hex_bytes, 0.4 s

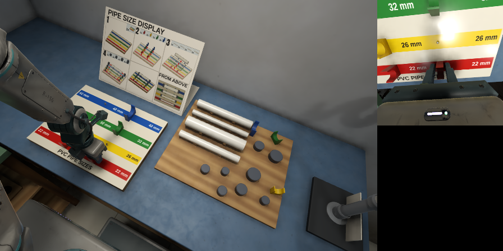R -256 651 282, 0 100 0, 90 0 -43, 26. Base. Camera 1493, 8 83 55, 100 -9 0

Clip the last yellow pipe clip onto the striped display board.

81886D4D8800800800C45800800800
